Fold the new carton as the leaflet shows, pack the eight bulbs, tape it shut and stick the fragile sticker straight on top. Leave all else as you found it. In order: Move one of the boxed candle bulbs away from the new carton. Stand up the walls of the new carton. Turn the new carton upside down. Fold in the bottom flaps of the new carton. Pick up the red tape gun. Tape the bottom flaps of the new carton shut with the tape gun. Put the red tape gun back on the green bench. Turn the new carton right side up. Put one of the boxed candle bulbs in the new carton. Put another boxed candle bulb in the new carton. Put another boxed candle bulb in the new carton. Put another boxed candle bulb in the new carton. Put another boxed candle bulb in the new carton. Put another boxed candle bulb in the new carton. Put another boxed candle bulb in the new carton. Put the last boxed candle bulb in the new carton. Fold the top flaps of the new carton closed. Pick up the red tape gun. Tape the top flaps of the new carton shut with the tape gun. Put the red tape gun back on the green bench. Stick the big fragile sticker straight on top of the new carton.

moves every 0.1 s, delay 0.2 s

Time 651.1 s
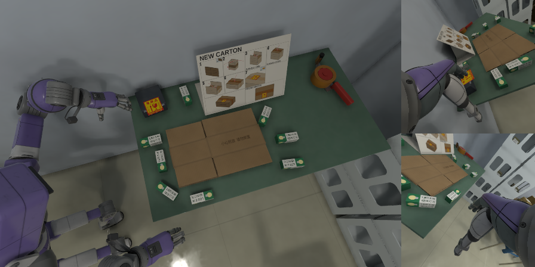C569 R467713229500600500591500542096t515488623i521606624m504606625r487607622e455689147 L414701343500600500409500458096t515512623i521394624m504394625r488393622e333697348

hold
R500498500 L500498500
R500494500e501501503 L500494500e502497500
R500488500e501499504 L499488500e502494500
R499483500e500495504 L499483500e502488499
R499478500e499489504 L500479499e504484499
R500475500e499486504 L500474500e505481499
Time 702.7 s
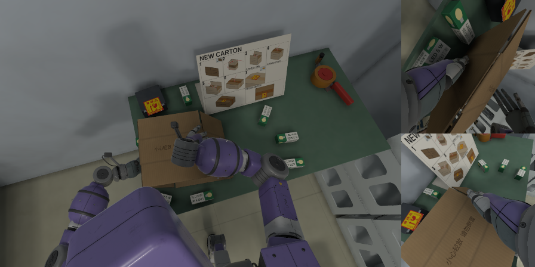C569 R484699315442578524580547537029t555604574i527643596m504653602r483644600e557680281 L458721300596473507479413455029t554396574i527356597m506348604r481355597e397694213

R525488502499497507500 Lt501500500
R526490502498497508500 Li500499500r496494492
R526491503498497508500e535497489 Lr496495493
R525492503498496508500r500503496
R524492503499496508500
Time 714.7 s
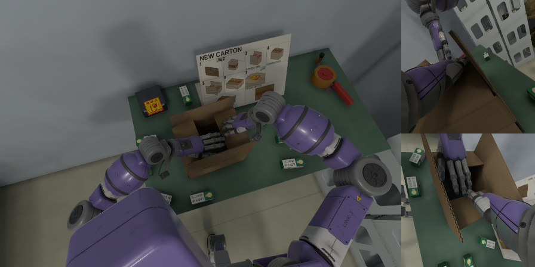C569 R542694316537590476425544549030t556604575i527643597m505655599r482645598e600643271 L501711306529595510410531468030t556396574i527356596m505347602r483356597e414689245

L508517503503500493500
R501488499502502503500 L506513502502500495500
R501470497505505507500m501498503
R501459498508508510500m500499501e516486484 Lr500499500
R499459499508509512500m499499501
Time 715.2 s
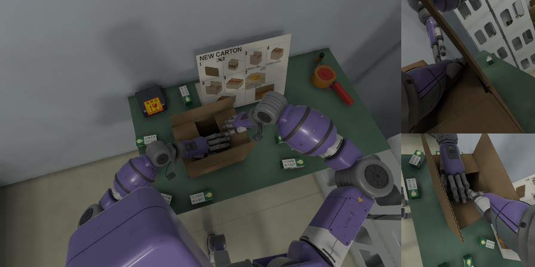C569 R542688316532592478424539553030t556604575i527643597m505654602r482645598e603642269 L506716308538591513414541470030t555396575i527356597m505346601r483355597e417694242

R492471504509509512500 Lt500500499r500500501
R484485510510510511500m499500499 Lm500502502
R477500516510510510500 Li500501501
R473506520510510510500 Lt501500500r500500499
R471510520511509510500 L499503500500500501500t502500500
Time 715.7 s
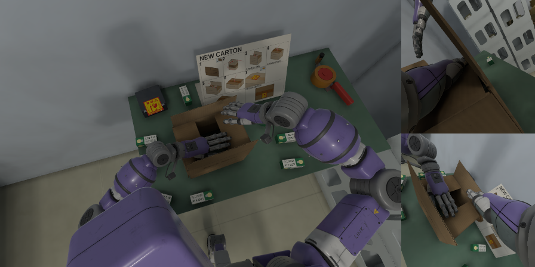C569 R535676319510599491430513570029t556604575i527643597m504653602r482645598e607640265 L506716308539591513414541469030t554396574i527356596m504346601r482354597e417694242

R471511520511509510500 Li500501501m500502503r500501500
R479513516508507508500 Lr500501501
R489517510 L499502500m500503503
R497516501501501501500 Lm500502502
R501511494499500499500 Lm500502502
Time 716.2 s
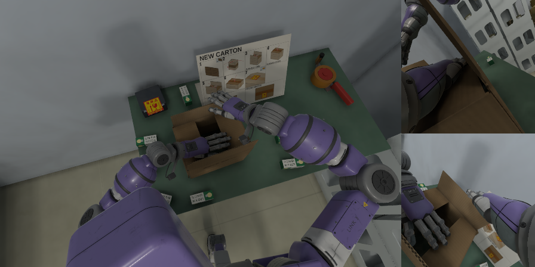C569 R523683328496600505439494579029t556604575i527643597m504653602r482645598e604644268 L506716308539591514414541469030t557396574i527356596m504346601r483355597e417694242

R503508490498500498500 Lm500503503
R504507489497500497500
R504508488497500497500 Lt499500501
R505509487496500497500i501498502e504497496
R505510485494500496500i501495506 Lm500503504
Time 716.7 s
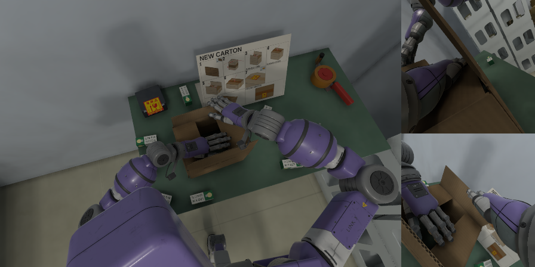C569 R524686324498600503439497579031t556604575i526647591m504653602r482645598e605645267 L506716308539591514414541470030t557396574i527356597m504346601r483355597e417694242

R506509482492500494500i502494509m500499502 Lt501500500i501501502
R506510480490499493500i502493510m500499502
R506510478489499492500i502492511 Lt499500500
R505510480487499490500i502492510 Lt496499500
R504510482485499488500i502492510 L498502501i500501500
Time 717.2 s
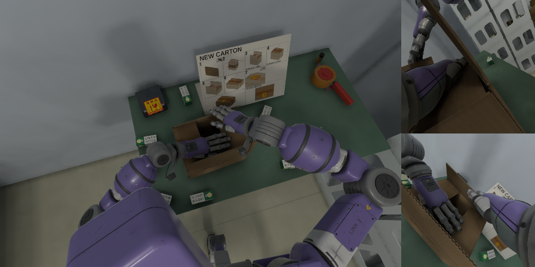C569 R527688315504600493440508579032t556604575i526648591m504653602r482645597e606644265 L506716307539591514414541470030t558397574i527357597m504347602r483355597e417694242

R502507489487499490500i502494507 L491497499498500504500t493498500i499504504
R501504494i502494506m500501499 L482491496497500508500t500500501i499503502
Ri502496504 L474486492497500510500t499500500i500500499m500503503
Ri502496503 L469485490497500510500t503501500i500498497
L463487489497500508500
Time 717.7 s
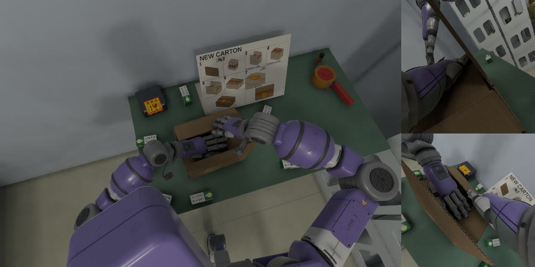C569 R528690310514597480441524577029t556604575i527642599m504654602r482645598e603643269 L500713306531594511411533469027t554396575i526360600m504347603r483355597e413691243

Ri501498501 L458489488497500506500m500498498e470482488
L455490487498500505500i500499500m500497497e469482483
Ri501499500 L454490486498500505500e470482480
Ri501500499 L456491486498500504500
Ri501501497 L454491487498500504500
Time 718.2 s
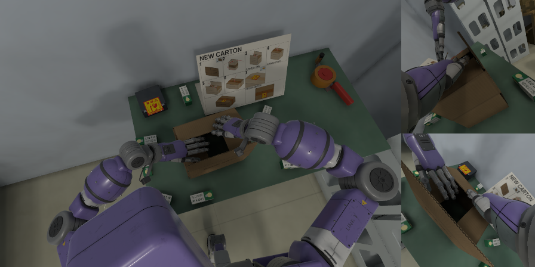C569 R528690310515597480441525577028t556604575i527640601m504654601r482645598e603643269 L478707299520598508408522467030t555396575i527356596m504347602r483355597e398682235

Ri501502496 L454492486498500504500r500501501
Ri502503495 L454491487498500505500
Ri502503494 L454491487498500505500r499500501
Ri502503494 L457491487498500504500r499499500
R500504498495500496500i502502495 L469494490498500503500
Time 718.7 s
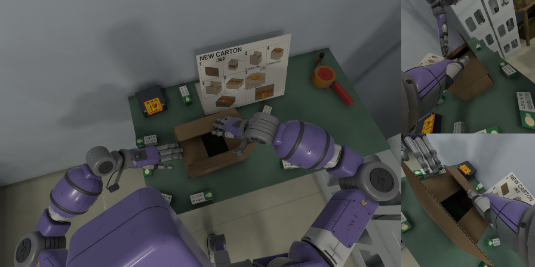C569 R528690310515597480441525577030t556604575i527644597m504654601r482645598e603643269 L454703291513599506407514467030t555396575i527356597m504347602r483356598e386673223

R500506497491500493500i502503493m500499501 L485498496
R499510498488499491500i502503494 Lr500500499
R499513499487499490500i501503493
R499505500489499492500i500500499m502496506 L498496500r500500499
R499490501i498495507m502495506 L495490499
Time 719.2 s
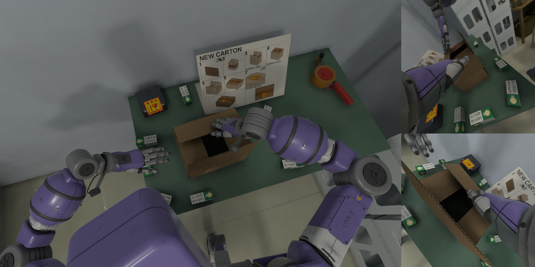C569 R528692309523592469444538573034t556604575i529648589m503658596r482645597e598643273 L446701288510599504406511467030t555396575i527356597m504347602r482355597e383670218

R498477505i498494510m502493508 L492486498
R497473509i498495508m502492508e488485509 L492486497
R497469512i500499503m502495504e487483509 L492485497
R497464512m501499500e487482508 L492485498
R502458507499500499500m500503496 L492486498
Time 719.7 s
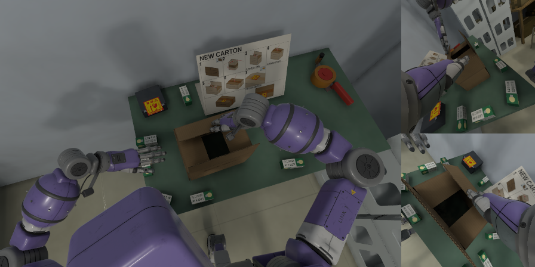C569 R527682312527590465445544571027t556604575i527643597m505648608r482645598e593637277 L442695287510599504406511467030t555396575i527356597m504347602r482355597e381667217

R509456502m499505494 L492486497
R519456497m499506493 L492485497
R527460494 L492486497
R522474494 L495491499
R510489497 L498496500
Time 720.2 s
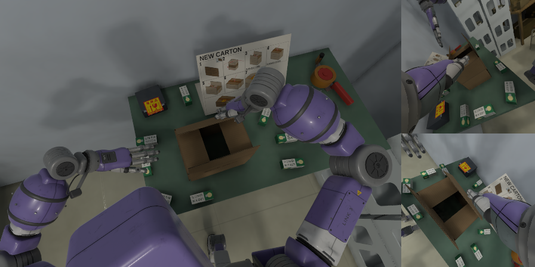C569 R534660313528589464446545571028t556604575i527644597m505650606r482645598e594629276 L438687286510599504406511467030t555396575i527356597m504347602r482355597e380663215

L499499500
hold
L500500500
hold
Li500501501
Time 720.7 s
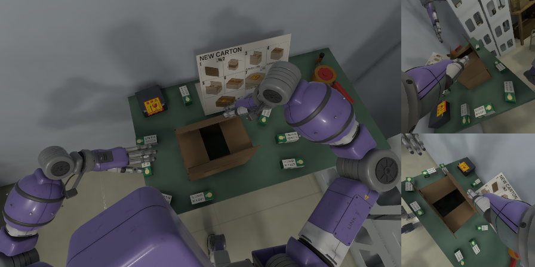C569 R536657312528589464446545571028t556604575i527644597m505650606r482645598e595628275 L437686286510599504406511467030t555396575i527356597m504347602r482355597e380662215

Lt502501500i499512509m500506505r501502502
Lt505503502i498535516m500526516r502514512
Lt505505504i497552509m500551515r503538517
Lt506506503i498544500m501555505r503554509
Lt505505502i499528492m501541494r503546499
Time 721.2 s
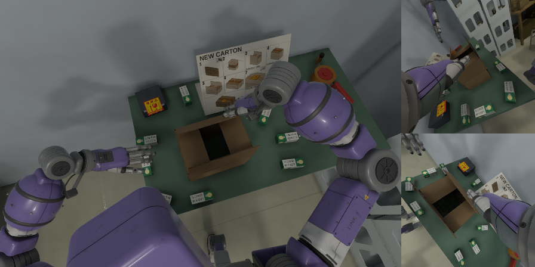C569 R536657312528589464446545571028t556604575i527644597m505650606r482645598e595628275 L438686286510599504406511467001t559399577i524392613m504375618r484372610e380662215

Lt505503501m500519493r502526494
Lt502502501m500507496
Lt501501501r500505497
Rt501500500i500501498
Rt518487505i498499501m500502497
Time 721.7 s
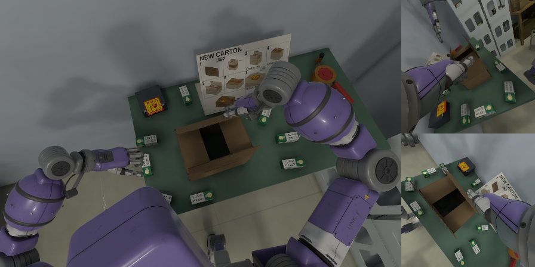C569 R536657312528589464446545571028t556604575i527644597m505650606r482645598e595628275 L438686286510599504406511467000t564404579i523419605m505416612r487420608e380662215

Rt530457520i496494505m500496501r502498502
Rt518423535i495492506m499488503r503495503
Rt480401536i496489506m499484502r505489506
Rt437402515i498492504m500486499r504489504
Rt438433497
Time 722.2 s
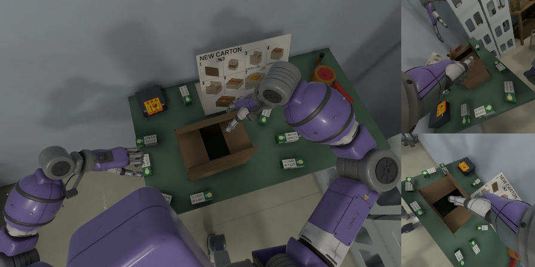C569 R536657312528589464446545570089t578532610i522634605m504638610r485639602e595628275 L438686286510599504406511467000t565404579i523419605m505416611r487421606e380662215

Rt462465489
Rt486487492r500499500
hold
Rt498499497
R507496501501504500500t499504503i500496504m500496504r500496504 L501496502501498500500
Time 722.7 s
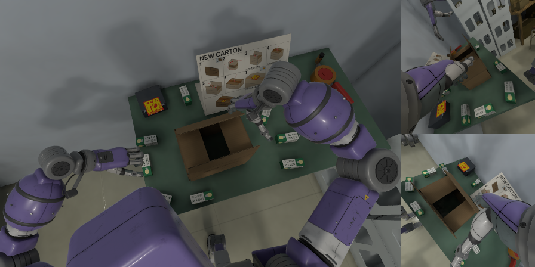C569 R536657312528589464446545571096t517464607i521630607m504631608r488631604e595628275 L438686286510599504406511467000t565404579i523419605m505416611r487421606e380662215

R528483505503514498500t499505505i500495505m500495505r500495505 L504485510503493502500
R549473509505523497500t499504504m500494504e520489481 L508474517505489503500
R560474510506527497500t500503503i500495504m500494504r500495504 L511468520507487504500e503490517
R561482510507528496500t500503502i500496503r500496503 L511468520507486503500e503489517
R562489510507529495500t500503502 L509468521507486503500
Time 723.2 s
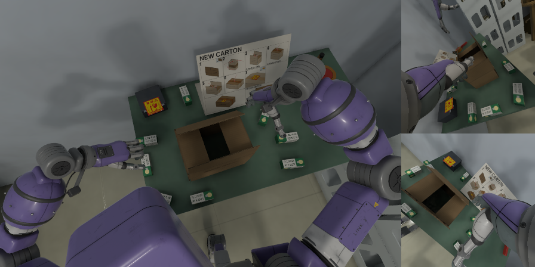C569 R552649315520591463468542585096t515468611i521624612m504624613r488625609e602625268 L440677292505599511411510455000t565404579i523419605m505416611r487421606e381660220

R563494510506529495500t500501501m499500500 L509469521507486503500
R564498510506528496500t500504502i500496502m500498501 L509469521507486504500
R566500511507529496500t500501500i500499500m500500501 L510469521507486504500
R566503511507529496500t500503502i500497502m500498501 L510469520507486503500
R562508510507530495500t500497498i500502499m500501500 L510468520507486503500
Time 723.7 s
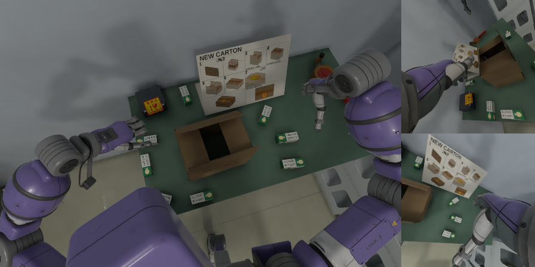C569 R585646321507594466518532593096t515473614i521619615m504621616r488622611e611628258 L444661303495597523425511435000t565404579i523419605m505416611r487421606e384655232

R555518509507530495500t500498499i500501499m500499500e508507486 L510468521507486504500
R545531507506530495500t500504502i500498501m500498501 L510469521507486504500
R535544505506529495500t500510505i500494503m500496501 L510469521507486504500
R526554504507529495500t500498498i500502499m500502499 L510470521507487503500
R520560503507529495500t500496498i500504498m500503499 L510469522508487503500
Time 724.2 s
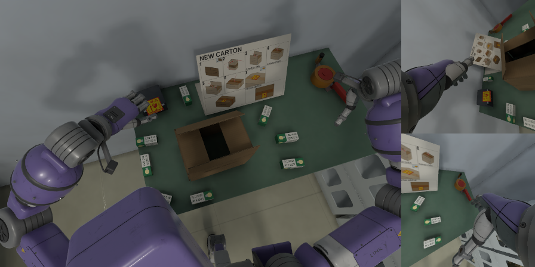C569 R610658325499597475566519572096t515476616i521618616m504619616r488622611e615633252 L449644314482593531442516420000t565404579i523419605m505416611r487421606e393646247

R516563502507529496500 L510469521507486504500
R515564502507529496500 L510469521507486504500
R516566502507529496500e497512507 L510468521507486504500
R516564502507529496500e494511511 L510470521507486504500
R515563501507529496500e491514515 L510469521508486504500
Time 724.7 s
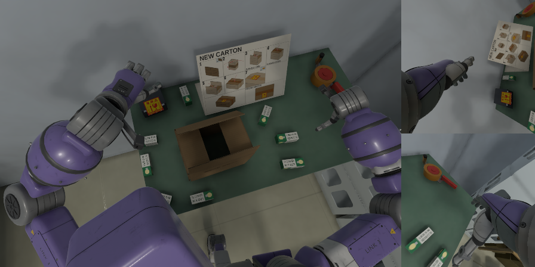C569 R620690327497599488595507531096t515472614i521621614m504622616r488622612e616641251 L453628326468588536463523410000t565404579i523419605m505416611r487421606e406634258

R515565501507529496500e487518521 L510469522508487504500
R514558501506526497500 L509472519507488503500
R508534501504516498500 L505484512504493502500
hold
hold
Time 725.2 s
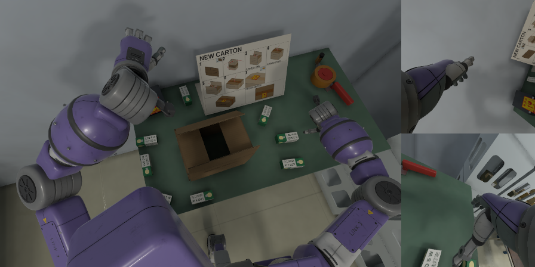C569 R627719328500600499599500487096t515472614i521621614m504622616r488622612e611649260 L457614336455582537481531407000t565404579i523419605m505416611r487421606e419622264

hold
hold
hold
R501500501 L501501500
hold
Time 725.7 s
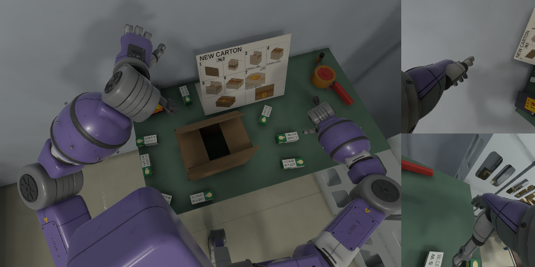C569 R627719328500600500599500487096t515472614i521621614m504622616r488622612e611648260 L457614336455581537480532407000t565404579i523419605m505416611r487421606e419622264

hold
L500500501
B500499501
B500497502
B500494504
B499491505
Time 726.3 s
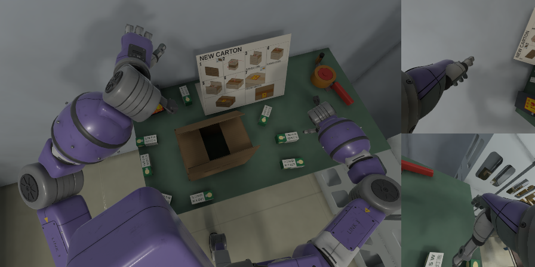C569 R627719329500600500599500487096t515472614i521621614m504622616r488622612e611649260 L457614336455581537480531407000t565404579i523419605m505416611r487421606e419623264

B499488507
B499485509
B500482511
B499479513
B499477514
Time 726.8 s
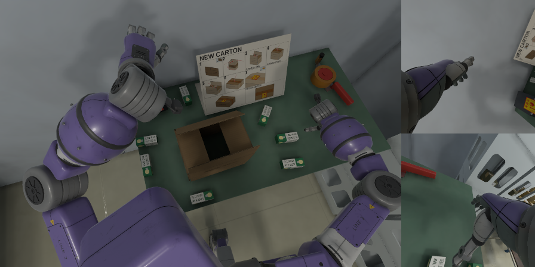C569 R629719332500600500599500489096t515472614i521621614m504622616r488622612e615649264 L459614335454581536483532407000t565404579i523419605m505416611r487421606e424623263

B499474516
B499473517
B499470519
B499468520
B499466521
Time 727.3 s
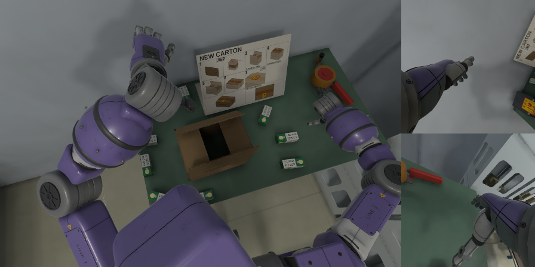C569 R634719341500600500600500495096t515472614i521621614m504622616r488622612e624649273 L464614335452581533488532406000t565404579i523419605m505416611r487421606e433623260

B499464522
B499463523
B499462524
B499461524
B498460524
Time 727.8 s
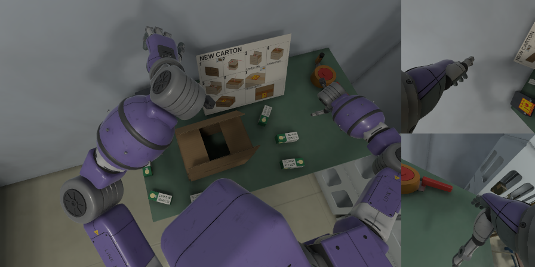C569 R640719354500600500600500503096t515472614i521621614m504622616r488622612e636649285 L471614334450581530495532405000t565404579i523419605m505416611r487421606e446623257

B498458525
B499459525
B499459526
B499458527
B499458526
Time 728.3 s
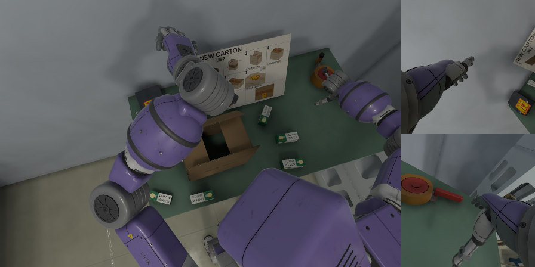C569 R646719369500600500599500512096t515472614i521621614m504622616r488622612e648649301 L480614334447581525504532405000t565404579i523419605m505416611r487421606e462623256

B499458526
B499459525
B499460525
B499461524
B498463523
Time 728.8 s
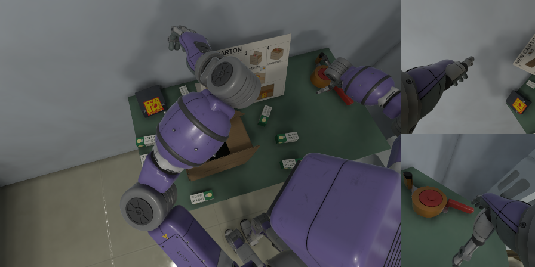C569 R649719386500600500598500521096t515472614i521621614m504622616r488622612e658649317 L487614335445581520513532406000t565404579i523419605m505416611r487421606e477623255

B498464522
B499466521
B499467520
B499469519
B499472517
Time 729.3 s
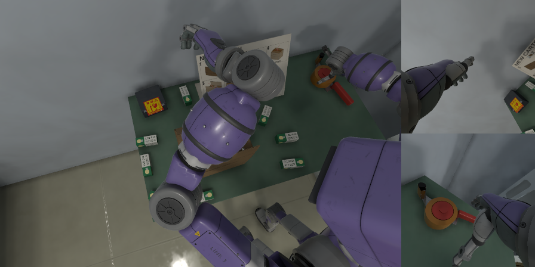C569 R652719400500600500596500529096t515472614i521621614m504622616r488622612e666649332 L494614336444581515520532407000t565404579i523419605m505416611r487421606e490623256

B499473517
B499476515
B499478513
B499482511
B499485510
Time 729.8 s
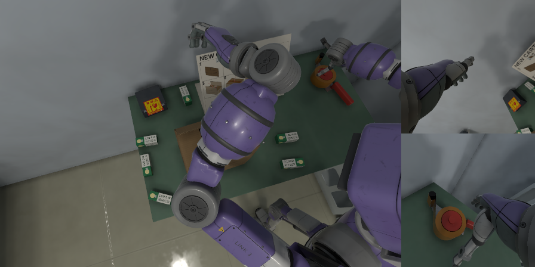C569 R653719411500600500594500535096t515472614i521621614m504622616r488622612e671649343 L499614338443581512526532409000t565404579i523419605m505416611r487421606e500623257

B500487508
B500490506
B500493504
B499496503
hold
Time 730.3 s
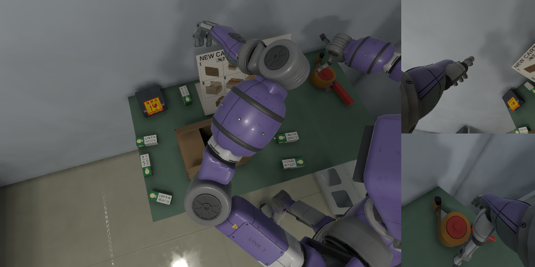C569 R653719416500600500593500537096t515472614i521621614m504622616r488622612e673649349 L502614339442581510528531409000t565404579i523419605m505416611r487421606e504623258

hold
hold
hold
hold
hold
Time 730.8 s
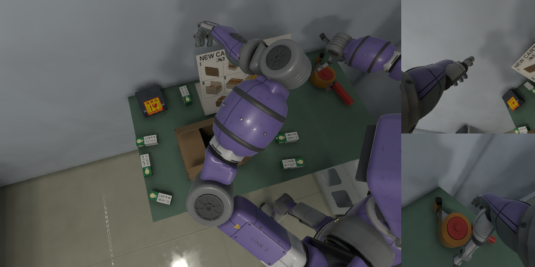C569 R653719416500600500593500538096t515472614i521621614m504622616r488622612e673649349 L502614339443581510529532410000t565404579i523419605m505416611r487421606e504623258

hold
hold
R505516502
R508532503500499500500
R507539502
R503534501t500503502i500497502m500497502r500498502
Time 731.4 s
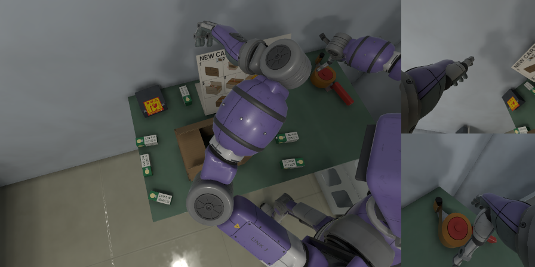C569 R654723417500600500593500538096t515472614i521621614m504622616r488622612e672651349 L502614339443581510529532410000t565404579i523419605m505416611r487421606e504623258

R500526500t500504503i500498501m500498501r500496503
R500519500t500514506i500492503m500495501r500496503
R500515500t500502501i500497502m500497502
R500512500t500507502i500496502m500497501
R500508500t501517505i500491504m500494502
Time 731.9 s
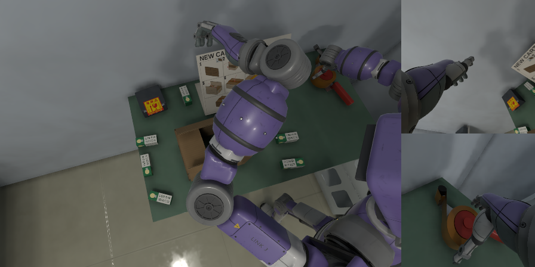C569 R655737417500600500592500538096t515480618i521616616m504618617r488619614e668657350 L502614339442581510529532410000t565404579i523419605m505416611r487421606e504623258

Rt500497499i500502499m500501500
R500500500t500498500i500502500m500500501r500495503
Rt500494497m500502500
Rt500501500i500498501m500498501r500495503
Rt500496498i500500501m500499501r500499501
